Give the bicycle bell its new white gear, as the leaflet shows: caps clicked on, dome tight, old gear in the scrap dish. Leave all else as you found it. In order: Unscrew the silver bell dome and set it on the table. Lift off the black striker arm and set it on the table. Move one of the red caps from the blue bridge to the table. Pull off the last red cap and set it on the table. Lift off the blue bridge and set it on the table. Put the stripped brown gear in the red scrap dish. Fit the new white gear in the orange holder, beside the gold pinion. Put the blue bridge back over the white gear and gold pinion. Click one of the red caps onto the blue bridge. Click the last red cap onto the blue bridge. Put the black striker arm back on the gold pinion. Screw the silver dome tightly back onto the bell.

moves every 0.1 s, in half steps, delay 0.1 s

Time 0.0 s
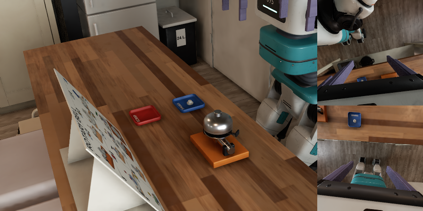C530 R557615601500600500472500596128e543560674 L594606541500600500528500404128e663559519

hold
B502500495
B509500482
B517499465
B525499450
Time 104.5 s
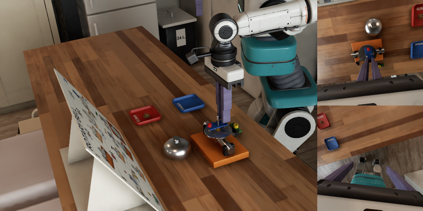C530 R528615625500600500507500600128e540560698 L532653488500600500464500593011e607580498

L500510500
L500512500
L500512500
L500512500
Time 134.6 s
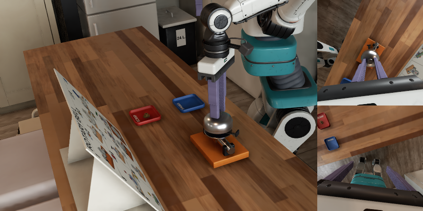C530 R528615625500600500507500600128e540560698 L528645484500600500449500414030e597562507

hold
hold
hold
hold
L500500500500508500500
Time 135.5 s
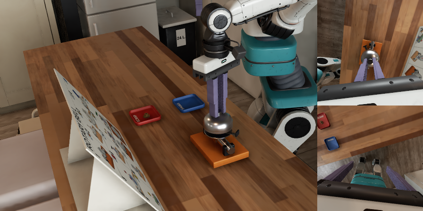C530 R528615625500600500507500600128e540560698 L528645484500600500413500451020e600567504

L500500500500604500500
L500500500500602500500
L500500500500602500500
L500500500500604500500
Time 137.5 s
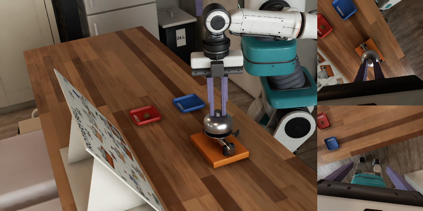C530 R528615625500600500507500600128e540560698 L528645484500600500596500474020e601593491

L502502499500604500500
L502502499500604500500
L500502500500604500500e496516495
L500502500500596500500
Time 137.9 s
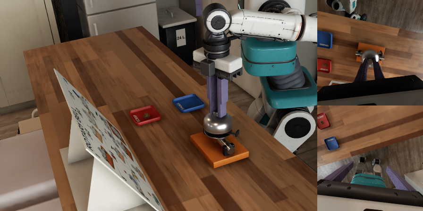C530 R528615625500600500507500600128e540560698 L528645484500600500549500413020e600596491

L500502500500560500500
hold
hold
L500502500500500500500
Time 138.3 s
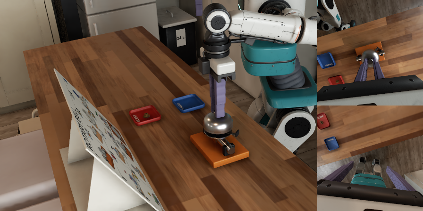C530 R528615625500600500507500600128e540560698 L528645484500600500524500403020e600597490

hold
L500502500500500500510
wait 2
L500500500500498500500
L500498500500492500500
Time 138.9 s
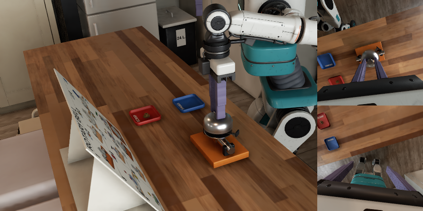C530 R528615625500600500507500600128e540560698 L528645484500600500524500403030e600597490

L500498500500456500500
L500500500500416500500
L500500500500400500500e505476506
L500500500500398500500
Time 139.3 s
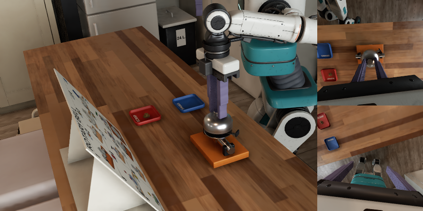C530 R528615625500600500507500600128e540560698 L528645484500600500562500422030e601594491

L500500500500396500500
L500500500500396500500
L500498500501396502500
L500500500501396502500
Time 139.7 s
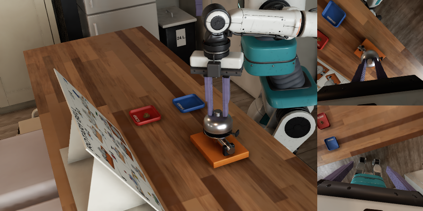C530 R528615625500600500507500600128e540560698 L528645484500600500599500488030e601590492

L500500500500396500500
L500500500500396500500
L500500500500396500500
L500500500500398500500
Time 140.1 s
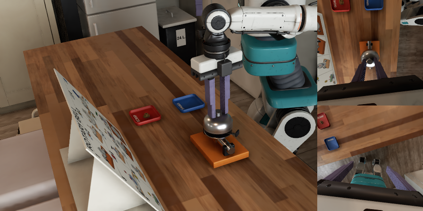C530 R528615625500600500507500600128e540560698 L528645484500600500578500562030e602585494

L500500500500398500500
L500500500500396500500
L500500500498396501500
L500500500498396501500
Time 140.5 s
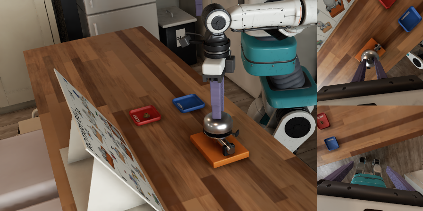C530 R528615625500600500507500600128e540560698 L528645484501600500512500599030e602580496

L500500500501396502500e500482510
L500498500501398502500
L500500500500398500500
L500500500500396500500
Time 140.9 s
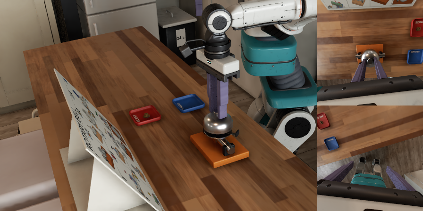C530 R528615625500600500507500600128e540560698 L528645484500600500438500579030e601574499

L498500501500396500500
L500500500500396500500
L500500500500396500500
L500500500500398500500
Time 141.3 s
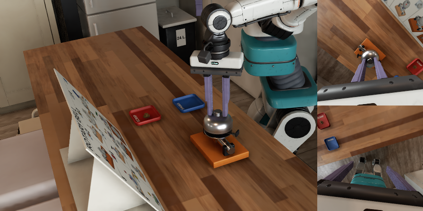C530 R528615625500600500507500600128e540560698 L528645484500600500401500511030e599567504

L500498500500398500500
L500498500500396500500e492482513
L500500500500396500500e500500500
L499502498500404500500e504510492
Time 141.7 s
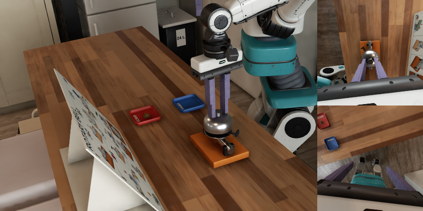C530 R528615625500600500507500600128e540560698 L528645484500600500422500438030e598563507

L500500500500440500500
hold
L500500500500498500500
L500500500500500500470
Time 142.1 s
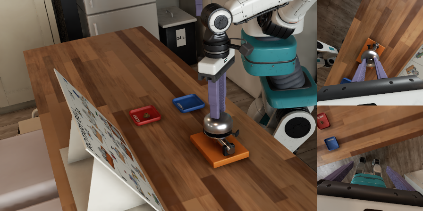C530 R528615625500600500507500600128e540560698 L528645484500600500449500414030e598563507

hold
L500500500
hold
hold
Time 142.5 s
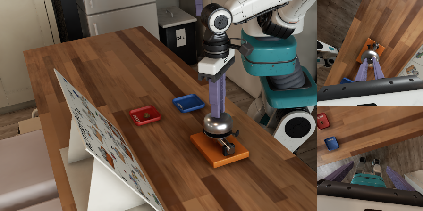C530 R528615625500600500507500600128e540560698 L528645484500600500449500414020e598563507

hold
L500500500500508500500e505508494
L500500500500544500500
L500500500500582500500
L500500500500600500500
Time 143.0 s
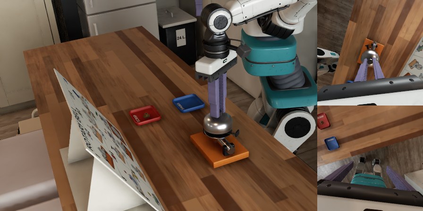C530 R528615625500600500507500600128e540560698 L528645484500600500424500435020e599567504

L500500500500604500500
L500502500500604500500
L500502500500604500500
L500502500500604500500
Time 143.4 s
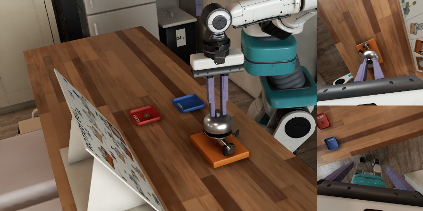C530 R528615625500600500507500600128e540560698 L528645484500600500400500508020e601574499

L500500500500602500500
L500500500500602500500
L500502500500604500500
L500502500500604500500
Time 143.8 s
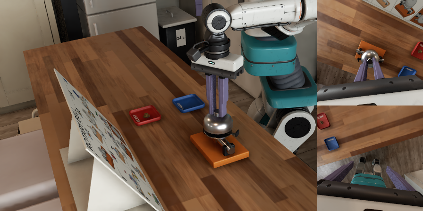C530 R528615625500600500507500600128e540560698 L528645484500600500435500576020e602580496

L502502499500604500500e500532487
L502502499500604500500
L500502500500604500500
L500502500500602500500
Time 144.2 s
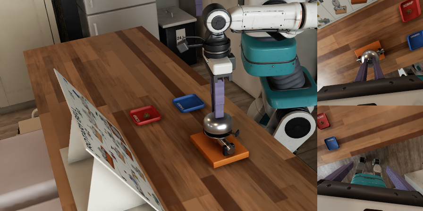C530 R528615625500600500507500600128e540561698 L528645484500600500508500600020e602586494

L502502499500602500500
L502502499500604500500
L502502499500604500500
L502502499500604500500
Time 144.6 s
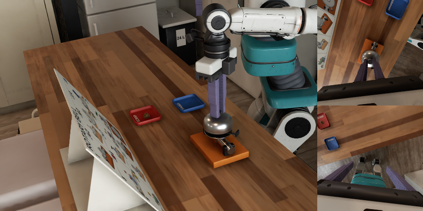C530 R528615625500600500507500600128e540560698 L528645484500600500576500565020e601590492

L502502499500604500500
L502502499500604500500
L502502499500604500500
L502502499500604500500
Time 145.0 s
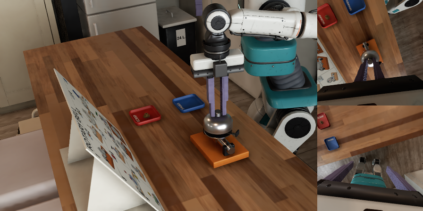C530 R528615625500600500507500600128e540560698 L528645484500600500600500492020e601593492

L502502499500602500500
L500502500500602500500
L500502500500604500500
L500502500500604500500
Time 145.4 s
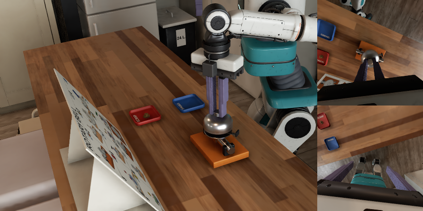C530 R528615625500600500507500600128e540560698 L528645484500600500565500424020e600595491

L502502499500596500500e499516496
L500502500500560500500
L500502500500522500500
hold
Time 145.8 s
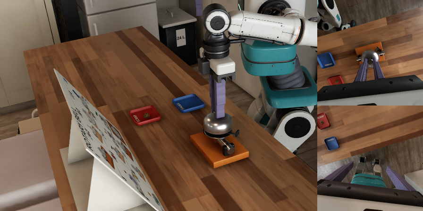C530 R528615625500600500507500600128e540560698 L528645484500600500524500403020e600597490

hold
L500502500500498500510
hold
hold
hold
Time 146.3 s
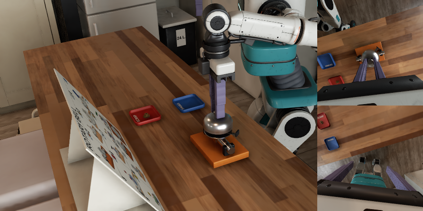C530 R528615625500600500507500600128e540560698 L528645484500600500524500403030e600597490

L500500500500492500500
L500498500500456500500
L500498500500418500500
L500500500500400500500e509472508
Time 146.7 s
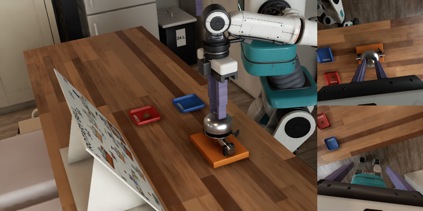C530 R528615625500600500507500600128e540560698 L528645484500600500553500415030e600596490

L500500500500396500500
L500498500500396500500
L500500500498396501500
L500500500498396501500
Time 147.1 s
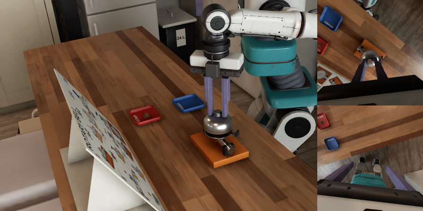C530 R528615625500600500507500600128e540560698 L528645484501600500598499478030e601591492

L500500500501398502500
L500500500501398502500
L500500500500396500500
L500500500500396500500
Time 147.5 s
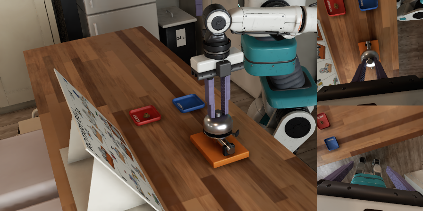C530 R528615625500600500507500600128e540560698 L528645484500600500585500553030e602587494

L500500500501396502500
L500500500500396500500
L500500500500398500500
L497500500500398500500
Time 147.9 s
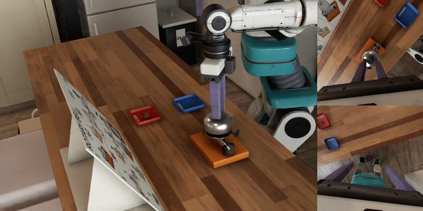C530 R528615625500600500507500600128e540560698 L528645484500600500522500598030e602582496

L500500500500396500500
L500500500498396501500e502484509
L500500500500396500500
L500500500501396502500
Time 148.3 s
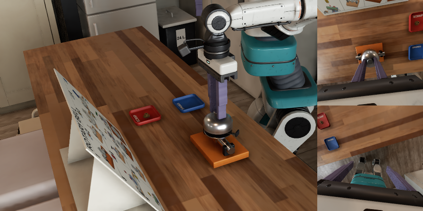C530 R528615625500600500507500600128e540560698 L528645484500600500446500584030e601577498

L500498500500404500500
L501498502500440500500
L500500500
hold
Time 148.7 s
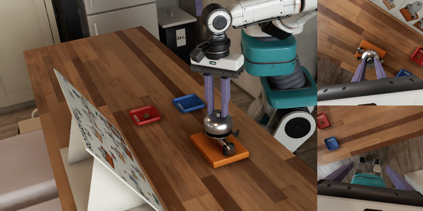C530 R528615625500600500507500600128e540560698 L528645484500600500414500551030e601573500

L500500500500500500470
L500500500
hold
hold
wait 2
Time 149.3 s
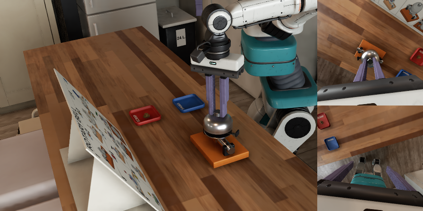C530 R528615625500600500507500600128e540560698 L528645484500600500414500551020e601573500

L500500500500508500500
L500500500500544500500
L500500500500582500500
L500500500500598500500
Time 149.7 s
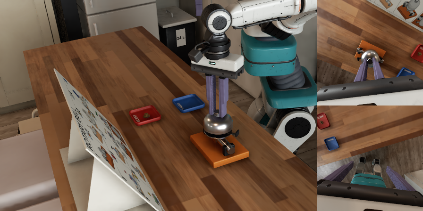C530 R528615625500600500507500600128e540560698 L528645484500600500428500569020e601576499

L500500500500600500500
L500500500500600500500
L500500500500602500500
L500500500500602500500
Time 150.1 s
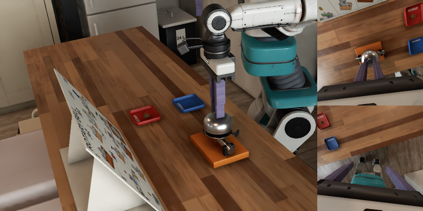C530 R528615625500600500507500600128e540560698 L528645484500600500496500600020e602582496

L500500500500602500500
L500500500500600500500
L500500500500600500500
L500500500500602500500
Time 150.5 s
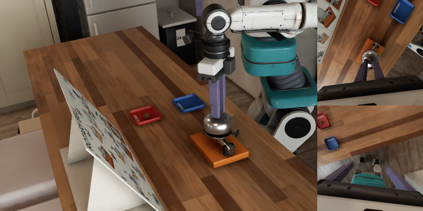C530 R528615625500600500507500600128e540560698 L528645484500600500566500575020e602587494

L500500500500602500500
L500500500500602500500
L500500500500602500500
L500500500500600500500
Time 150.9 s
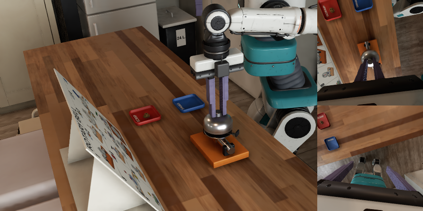C530 R528615625500600500507500600128e540560698 L528645484500600500600500507020e601590492

L500502500500600500500
L500502500500602500500
L500502500500600500500
L500502500500586500500
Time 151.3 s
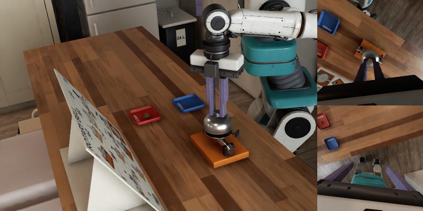C530 R528615625500600500507500600128e540560698 L528645484500600500577500436020e601593492

L500500500500570500500
L502500499500554500500
L502500499500538500500
L500500500500522500500
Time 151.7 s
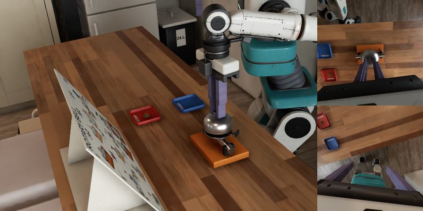C530 R528615625500600500507500600128e540560698 L528645484500600500539500408020e601594491

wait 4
L500500500500502500520
hold
hold
hold
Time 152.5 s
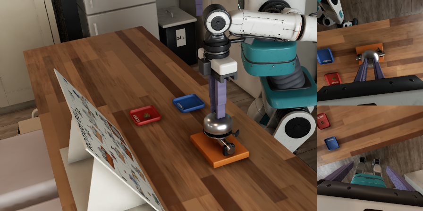C530 R528615625500600500507500600128e540560698 L528645484500600500534500406020e601594491

hold
hold
hold
hold
L500478500500500500540
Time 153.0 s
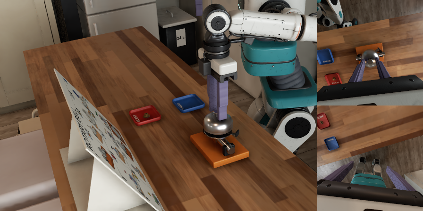C530 R528615625500600500507500600128e540560698 L528645484500600500534500406040e601594491

L503454500
L519432505e504468509
L534418512e527432525
L546422518e541428534
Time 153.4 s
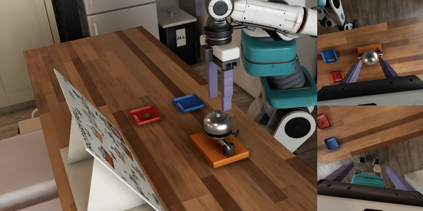C530 R528615625500600500507500600128e540560698 L532631485500600500534500406080e603587494

L551440521e545456529
L540462517e535480519
L527478509e522482516
L514490505e511484512
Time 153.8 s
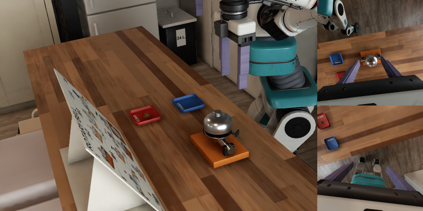C530 R528615625500600500507500600128e540560698 L540622489499600500534500406080e610580499

hold
hold
hold
hold
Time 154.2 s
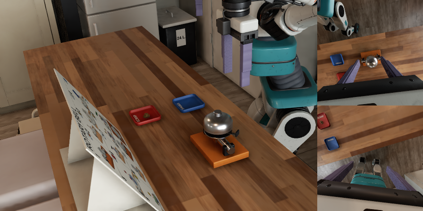C530 R528615625500600500507500600128e540560698 L541622489500600500534500406080e611579499

hold
hold
hold
hold
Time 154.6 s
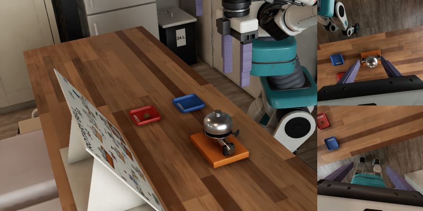C530 R528615625500600500507500600128e540560698 L541621489500600500534500406080e611579499

hold
hold
hold
hold
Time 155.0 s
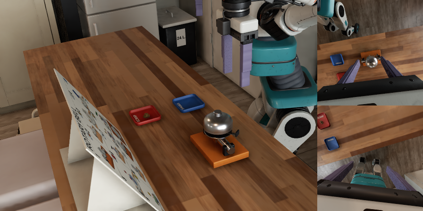C530 R528615625500600500507500600128e540560698 L541621489500600500534500406080e611579499

done
